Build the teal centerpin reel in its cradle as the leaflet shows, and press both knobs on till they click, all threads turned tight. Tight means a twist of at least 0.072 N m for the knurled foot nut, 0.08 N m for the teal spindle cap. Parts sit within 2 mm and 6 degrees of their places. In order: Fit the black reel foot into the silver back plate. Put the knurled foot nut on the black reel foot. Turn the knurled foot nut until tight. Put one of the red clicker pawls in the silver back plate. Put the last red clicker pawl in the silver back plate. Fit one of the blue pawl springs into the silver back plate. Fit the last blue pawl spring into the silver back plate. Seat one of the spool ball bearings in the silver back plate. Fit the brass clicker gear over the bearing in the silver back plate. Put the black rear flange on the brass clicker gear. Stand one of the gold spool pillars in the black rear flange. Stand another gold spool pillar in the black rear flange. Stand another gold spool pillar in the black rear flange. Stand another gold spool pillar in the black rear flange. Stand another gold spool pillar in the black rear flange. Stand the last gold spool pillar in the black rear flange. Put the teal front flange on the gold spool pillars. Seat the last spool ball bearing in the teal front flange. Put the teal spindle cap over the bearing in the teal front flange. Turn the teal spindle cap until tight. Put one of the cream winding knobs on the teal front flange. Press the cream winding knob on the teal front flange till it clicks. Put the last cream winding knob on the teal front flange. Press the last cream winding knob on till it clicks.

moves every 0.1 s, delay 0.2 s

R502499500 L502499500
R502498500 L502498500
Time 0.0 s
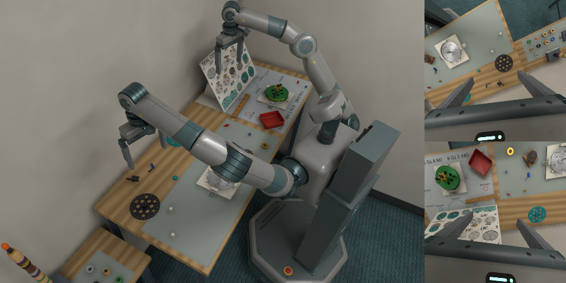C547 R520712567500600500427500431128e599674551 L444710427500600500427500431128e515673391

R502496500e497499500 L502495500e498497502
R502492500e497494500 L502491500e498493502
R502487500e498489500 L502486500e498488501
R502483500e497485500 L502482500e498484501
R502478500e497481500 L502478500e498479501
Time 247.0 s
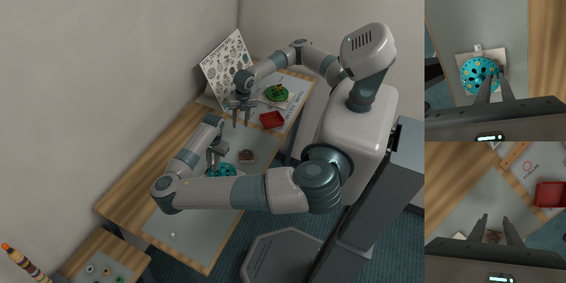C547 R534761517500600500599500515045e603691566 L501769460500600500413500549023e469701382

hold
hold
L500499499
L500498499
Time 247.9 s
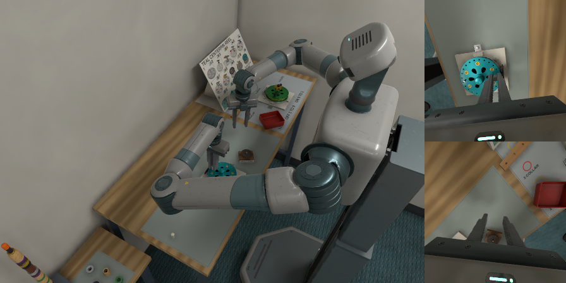C547 R534761517500600500599500515045e603691566 L501769460500600500413500549012e469701382

hold
L501497499
hold
L501498499
L501501499
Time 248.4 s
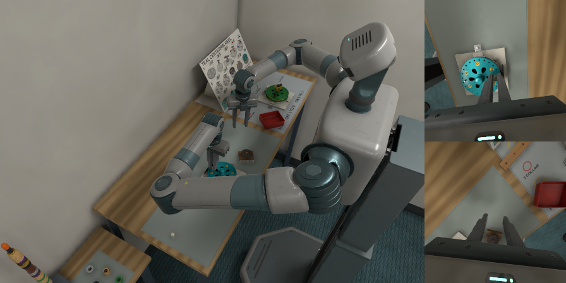C547 R534761517500600500599500515045e603691566 L501769460500600500413500549012e469701382

L501502499
hold
L501500498500500500510
L501500498501500500509
hold
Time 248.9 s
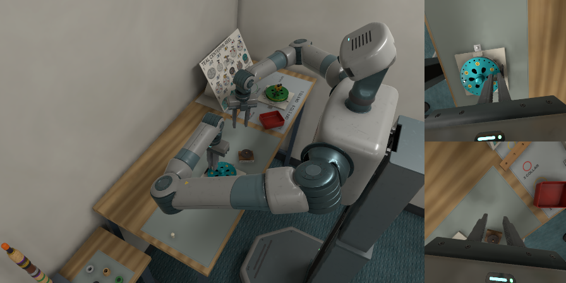C547 R534761517500600500599500515045e603691566 L501769460500600500413500549012e469701382

hold
L500495499500500500500
L500486499
L499471498e494482503
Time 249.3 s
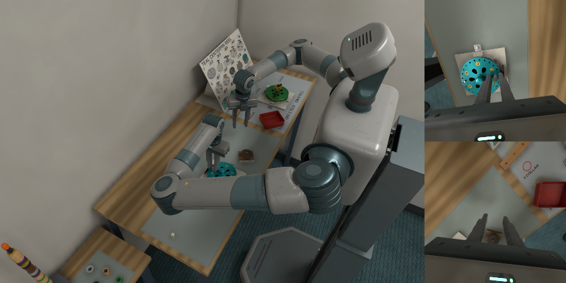C547 R534761517500600500599500515045e603691566 L501770460500600500413500549021e469701381

L498453494500499500500e490472500
L491451480500497500500
L480465458500494500500
L469484438500491500500
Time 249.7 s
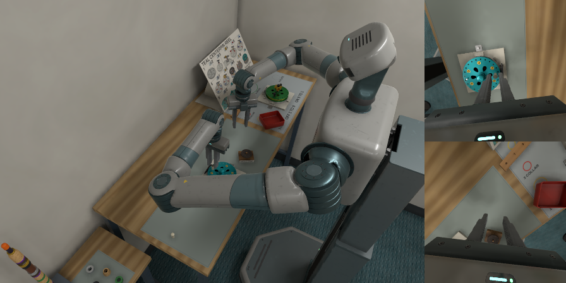C547 R534761517500600500599500515045e603691566 L501763460500600500413500549021e468697382

L462499425500488500500
L460508421500485500505
L460513420499483500500
L461515421499482500500
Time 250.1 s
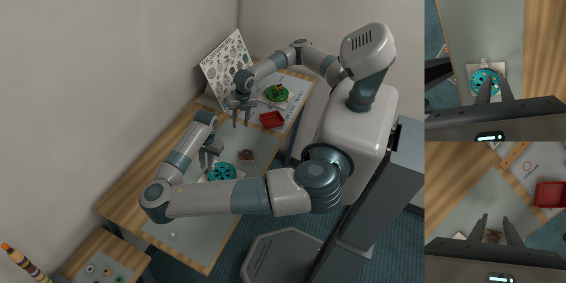C547 R534761517500600500599500515045e603691566 L492755445500600500409500542021e464692365

L461517421499482500500e516492414
L461519421500483500500
L461522422500484500500
L462524424500485500500
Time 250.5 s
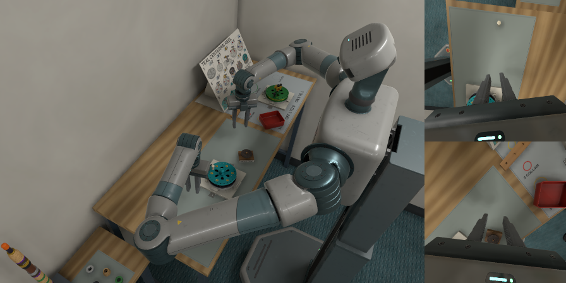C547 R534761517500600500599500515045e603691566 L480759421500600500403500524026e466691337

L464527429500487500500
L471527442500490501500
L480527460499493501500
L489522477
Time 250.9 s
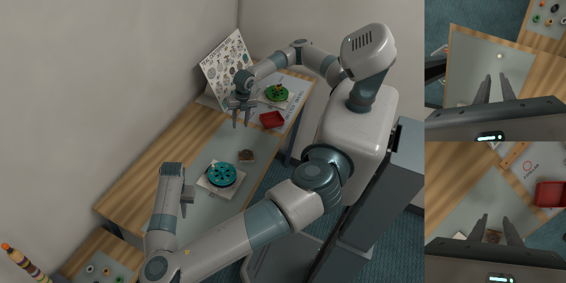C547 R533761517500600500599500515045e603691566 L467767397501600500400501508026e474688313

hold
hold
hold
hold
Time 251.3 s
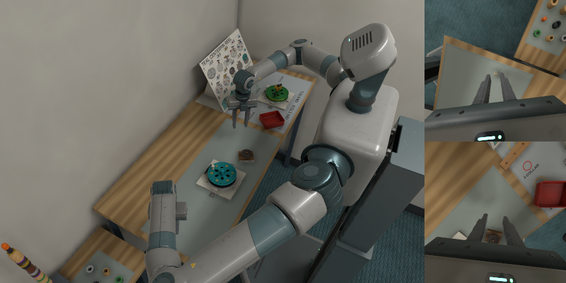C547 R533761517500600500599500515045e603691566 L462774387500600500400500502026e478689306

hold
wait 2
L501499502
hold
hold
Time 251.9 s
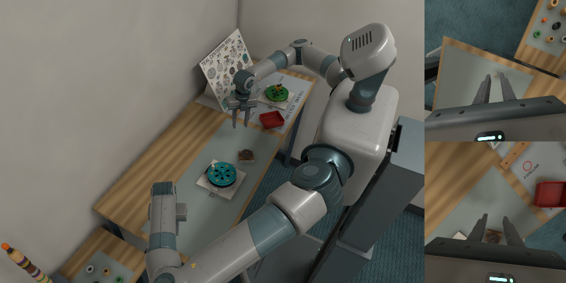C547 R533761517500600500599500515045e603691566 L462775387500600500400500502026e479689306

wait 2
L501504500
L501509501
L501514501501500500500
L501517501
